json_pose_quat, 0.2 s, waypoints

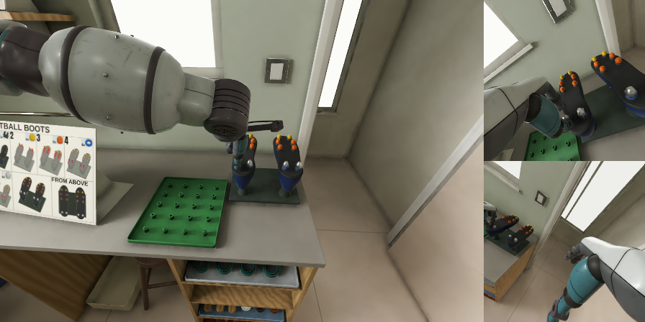R 468 -432 470, 0 0 -100, 100 0 0, 119, tips 21 -14 152, 30 130 154, 6 130 155. L 710 50 175, 7 2 -100, -99 -15 -8, 2, tips 27 -42 154, 27 -73 155, 9 -54 82. Base. Head 3 36. Camera 243 6 514, 81 4 -59, 5 -100 0
{"right": {"position": [0.468, -0.432, 0.470], "rotation": [0.002, 0.707, 0.707, 0.001], "gripper": 0.119, "thumb": [0.021, -0.014, 0.152], "index": [0.030, 0.130, 0.154], "middle": [0.006, 0.130, 0.155]}, "left": {"position": [0.710, 0.050, 0.175], "rotation": [0.032, -0.757, 0.652, -0.021], "gripper": 0.002, "thumb": [0.027, -0.042, 0.154], "index": [0.027, -0.073, 0.155], "middle": [0.009, -0.054, 0.082]}, "base": [0.000, 0.000, 0.000], "head": [0.053, 0.628]}

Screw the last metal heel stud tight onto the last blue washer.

{"right": {"position": [0.469, -0.433, 0.469], "rotation": [0.002, 0.707, 0.707, 0.000]}, "left": {"position": [0.710, 0.049, 0.174], "rotation": [0.030, -0.782, 0.622, -0.023], "gripper": 0.000, "thumb": [0.025, -0.073, 0.141], "index": [0.029, -0.046, 0.143], "middle": [0.009, -0.054, 0.080]}}
